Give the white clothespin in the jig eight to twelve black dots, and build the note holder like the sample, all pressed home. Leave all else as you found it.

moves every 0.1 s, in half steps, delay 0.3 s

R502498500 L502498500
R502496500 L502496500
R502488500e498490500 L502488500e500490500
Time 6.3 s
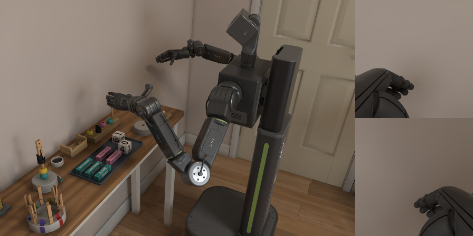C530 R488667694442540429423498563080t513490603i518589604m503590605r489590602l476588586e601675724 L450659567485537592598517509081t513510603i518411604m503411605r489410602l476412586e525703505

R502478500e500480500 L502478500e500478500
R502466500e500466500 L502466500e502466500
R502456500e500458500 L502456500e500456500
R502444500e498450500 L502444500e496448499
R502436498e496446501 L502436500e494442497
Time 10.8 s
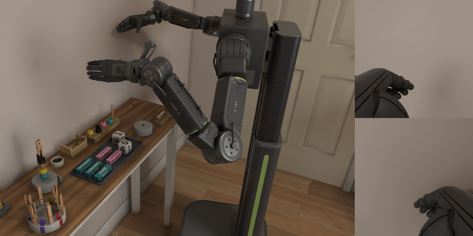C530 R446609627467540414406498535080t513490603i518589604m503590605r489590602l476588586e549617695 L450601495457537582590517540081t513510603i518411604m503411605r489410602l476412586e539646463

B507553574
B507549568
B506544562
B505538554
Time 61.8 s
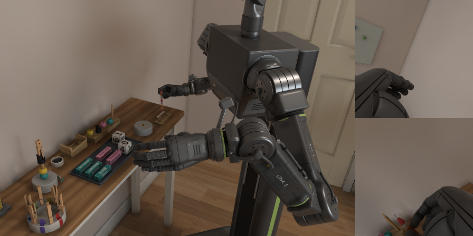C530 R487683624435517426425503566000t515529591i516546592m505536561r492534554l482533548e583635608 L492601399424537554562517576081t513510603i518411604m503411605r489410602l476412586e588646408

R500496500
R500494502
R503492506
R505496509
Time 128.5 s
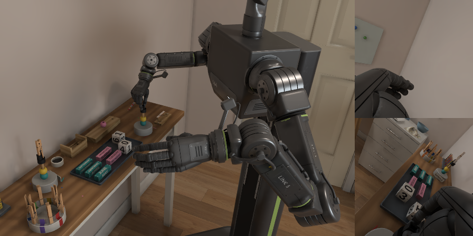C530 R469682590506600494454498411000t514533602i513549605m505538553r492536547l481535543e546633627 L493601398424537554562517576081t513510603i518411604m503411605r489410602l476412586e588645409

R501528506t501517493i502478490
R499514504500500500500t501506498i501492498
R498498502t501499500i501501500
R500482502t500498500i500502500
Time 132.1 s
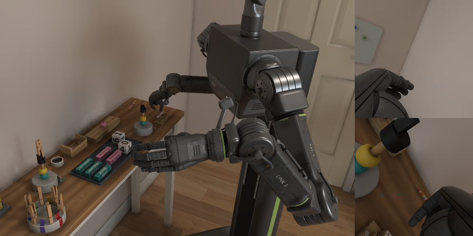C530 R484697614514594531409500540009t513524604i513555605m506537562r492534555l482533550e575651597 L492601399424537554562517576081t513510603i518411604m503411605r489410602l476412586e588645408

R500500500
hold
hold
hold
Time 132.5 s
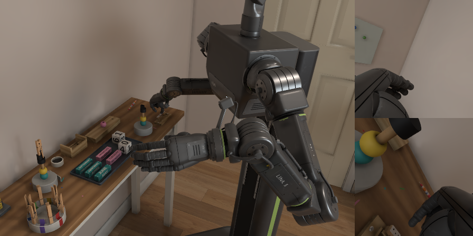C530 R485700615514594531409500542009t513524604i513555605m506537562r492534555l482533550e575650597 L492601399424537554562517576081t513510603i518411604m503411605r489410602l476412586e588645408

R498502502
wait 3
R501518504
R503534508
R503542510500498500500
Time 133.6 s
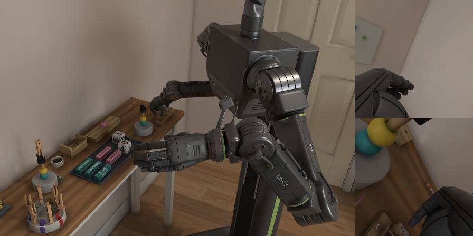C530 R485706616514594531409500541009t513524604i513555605m506537562r492534555l482533550e575651597 L492601399424537554562517576081t513510603i518411604m503411605r489410602l476412586e588645408

hold
hold
Rt500503500i500497500
Rt501505499i501494499
Rt502521493i503479492m500500498r500500498l500500499
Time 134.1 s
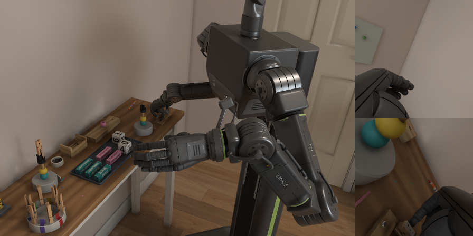C530 R486708617514594532409500541009t513524604i513555605m506537562r492534555l482533550e575651596 L492601399424537554562517576081t513510603i518411604m503411605r489410602l476412586e588645408

Rt500502500i500498500m499500500r500499500l501500500
Rt501512495i502488495m500500499r500500499l500500499
Rt503524489i505476488m500500497r500500498l500500498
R500498502t503526487i505475486m500500497l500500498
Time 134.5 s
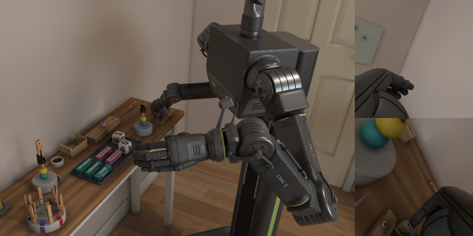C530 R486708617514594532409500541000t513531603i513548604m506537561r492534554l482533550e575651596 L492601399424537554562517576081t513510603i518411604m503411605r489410602l476412586e588645408

R500490500t503523489i505476487m500500497r500500498l501500498
R500478500t502520491i504480490m500500497r500500498l501501498
R500464500t502516494i503483493r500500498
R500452500498500502500t501512496i502487495m500500497r500500498l500500498
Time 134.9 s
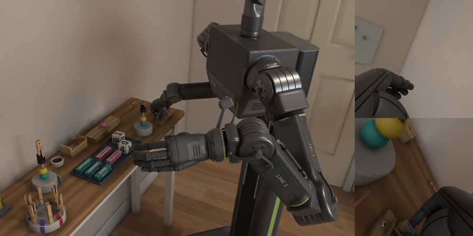C530 R486708617514594531409500541000t513532603i514548604m505537559r492534553l482533548e575651596 L492601399424537554562517576081t513510603i518411604m503411605r489410602l476412586e588645408

R497442496489500506500t501509497i502490496r500500498l500500498
R493434491477500509500t501506498i501493498m500500498r500500498
R490424487465502513500t501504499i501496499m500500498r500501498l500501498e511466535
R488416484460502518500t500503499i500497499m500500499l500501499e513462537
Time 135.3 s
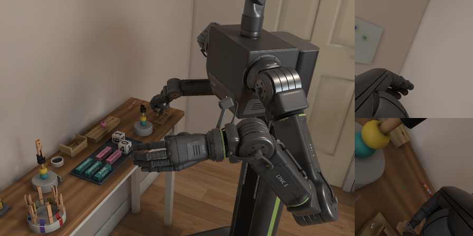C530 R485701617513594531409499541000t513531604i514548604m505537555r492534550l482534545e575650597 L492601399424537554562517576081t513510603i518411604m503411605r489410602l476412586e588645408

R487416482456500520500t500501500i500498499m500500501r499501500e514464530
R487422480456500520500t500501500i500499500m500500502r499501501l500500501e514482510
R487430480456500518500i500498499m500500503r500500502l500499502e509498493
R487438480456500518500t501504499i501496499
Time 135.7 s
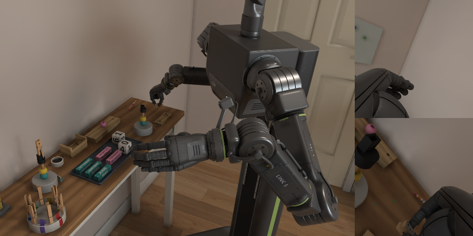C530 R483688614505599512409499542001t513530604i513548605m505537554r492535548l482535544e577645602 L492601399424537554562517576081t513510603i518411604m503411605r489410602l476412586e588645408

R487446480454500521500m500500501
R487452480454500521500
R487456480454502521500i500497499
R485458480456502518500t500503499i500498499r500500501
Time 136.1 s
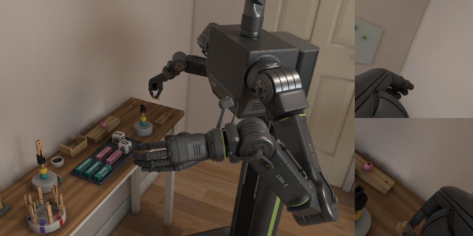C530 R481676609493599485409499542001t513529604i514548605m505537557r492535550l482534545e579643603 L492601399424537554562517576081t513510603i518411604m503411605r489410602l476412586e588645408

R485458480456502518500t500502500i500499500m500500501l501500501
R485458480456500520500r500500501
R487460480454500521500t500503499i500496499
R487464480454500521500t500502499i500497499
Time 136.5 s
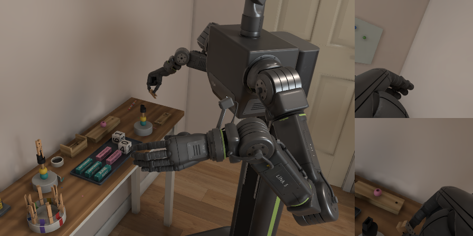C530 R478668605481590460410499543001t513529604i513549605m506537557r492535551l482534546e581642603 L492601399424537554562517576081t513510603i518411604m503411605r489410602l476412586e588645408

R487474478454500521500
R487484478456500520500t500502500m500499501r500500501l500500501e497518480
R487494478456502518500i500499500m500499502
R485502478456502518500t500502500
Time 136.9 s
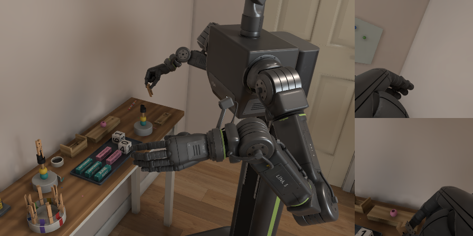C530 R475660600470573438410499543001t513529604i513549605m506537557r492535551l482534546e581643601 L492601399424537554562517576081t513510603i518411604m503411605r489410602l476412586e588645408

R485510478456502520500r500499501l500499501
R487518478458500518500t500501500m500500501
R490524483469500512500r500500501
R495524491l500500501
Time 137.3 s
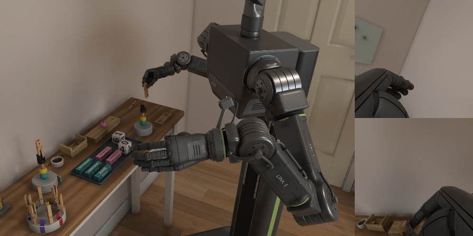C530 R472659596462550422410500544001t513529605i513549605m506536559r492535552l482534547e580647597 L492601399424537554562517576081t513510603i518411604m503411605r489410602l476412586e588645408

R500518498
Rm500500501r500500501
hold
hold
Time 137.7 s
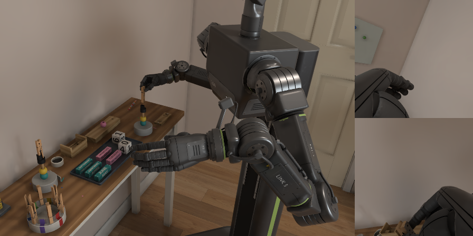C530 R470662593459534415410500544001t513529605i513549605m506536560r492534553l482533548e577653590 L492601399424537554562517576081t513510603i518411604m503411605r489410602l476412586e588645408

R498506502
R498510502
R499512504500498500500
R500510502
R500510502i500499500
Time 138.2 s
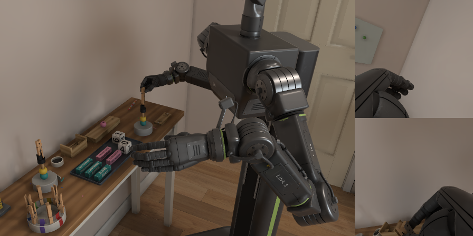C530 R470663593459534415410500544001t513529605i513549605m506536561r492534554l482533549e577654589 L492601399424537554562517576081t513510603i518411604m503411605r489410602l476412586e588646408

R500512500
hold
hold
hold
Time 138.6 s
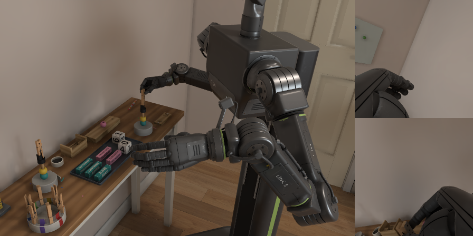C530 R470665593460534415410500543001t513529605i513549606m506536561r492534554l482533549e576654589 L492601399424537554562517576081t513510603i518411604m503411605r489410602l476412586e588646408

hold
R500508502
R500516502
R500520500
R500518500
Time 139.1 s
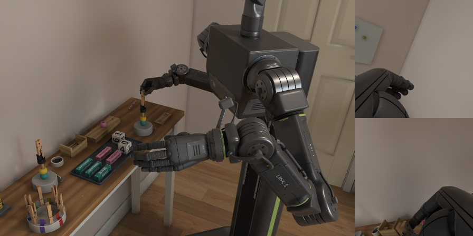C530 R470666593460534415410500543001t513529605i513549606m506536561r492534554l482533549e576654589 L492601399424537554562517576081t513510603i518411604m503411605r489410602l476412586e588646408

hold
hold
hold
hold
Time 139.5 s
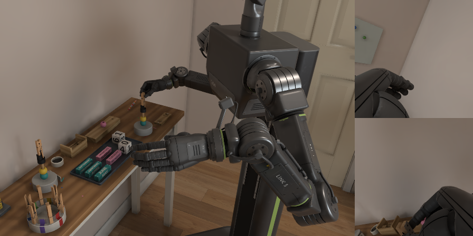C530 R470669593460534415410500543001t513529605i513549606m506536561r492534554l482533549e575655588 L492601399424537554562517576081t513510603i518411604m503411605r489410602l476412586e588646408

Rt500501500i500499500
Rt499500500i500499500
Rt500499500i500501500
Rt500498500i500502500
Rt500497500i499503500
Rt500496500i499505500
Rt500492500i500509500m500500501r500500501l500500501
hold
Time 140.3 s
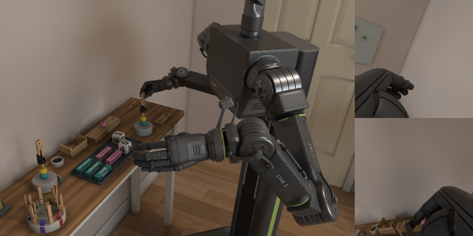C530 R470669593460534415410500543002t513528605i513550606m506536561r492534554l482533549e575655587 L492601399424537554562517576081t513510603i518411604m503411605r489410602l476412586e588646408

hold
hold
hold
hold
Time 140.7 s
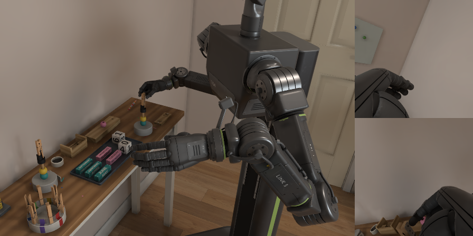C530 R470669593460534415410500543014t513521605i513558606m506536562r492534555l482533550e575655587 L492601399424537554562517576081t513510603i518411604m503411605r489410602l476412586e588646408

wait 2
R505496509
R511492523
R517486536
R518484544
R521486552
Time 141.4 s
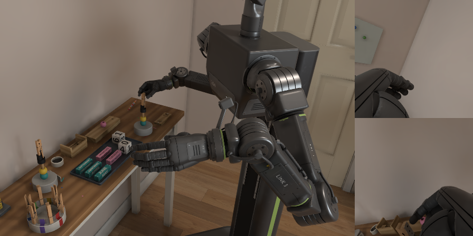C530 R470669594460534415410500543016t513519605i513560606m506536562r492534555l482533550e575655588 L492601399424537554562517576081t513510603i518411604m503411605r489410602l476412586e588646408

R527492561
R532496568
R533498574
R527500561
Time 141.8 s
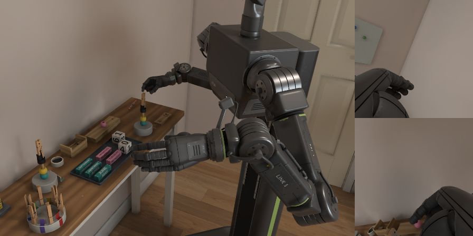C530 R474667601460534415410500543016t513519605i513560606m506536562r492534555l482533550e576653590 L492601399424537554563517576081t513510603i518411604m503411605r489410602l476412586e588646408

R517500538
hold
hold
hold
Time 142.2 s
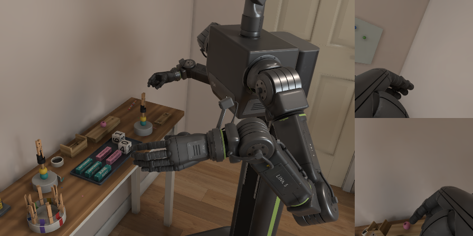C530 R479666613460534415410500543016t513519605i513560606m506536562r492534555l482533550e576651594 L492601399424537554563517576081t513510603i518411604m503411605r489410602l476412586e588646408

hold
hold
hold
hold
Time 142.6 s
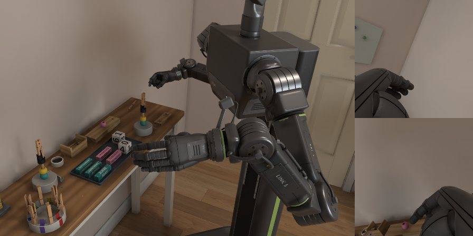C530 R480666613460534415410500543016t513519605i513560606m506536562r492534555l482533550e576651595 L492601399424537554562517576081t513510603i518411604m503411605r489410602l476412586e588646408

hold
hold
hold
hold
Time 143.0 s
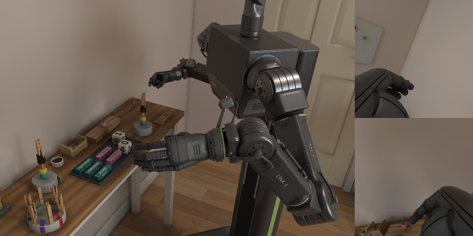C530 R480666613460534415410500543016t513519605i513560606m506536562r492534555l482533550e576651595 L492601399424537554562517576081t513510603i518411604m503411605r489410602l476412586e588646408

done
